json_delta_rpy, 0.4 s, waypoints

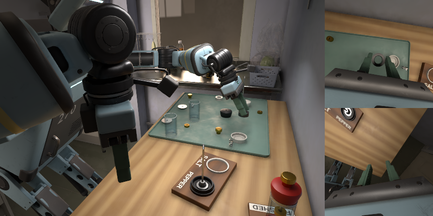R 438 -351 1041, 0 0 -100, 49 -87 0, 39. L 704 169 916, 48 -15 -87, -29 -96 0, 37. Base. Camera 579 -619 1272, -22 89 -41, 98 21 -5

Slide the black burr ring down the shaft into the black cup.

{"right": {"position": {"x": -0.1, "y": -0.4, "z": 0.0}}, "left": {"position": {"x": -61.1, "y": -148.5, "z": 50.3}, "rotation": {"roll": -0.1, "pitch": -0.1, "yaw": -1.2}, "grip": 0.29}, "base": {"forward": 0.0, "left": 0.1, "turn_left": 0.0}}
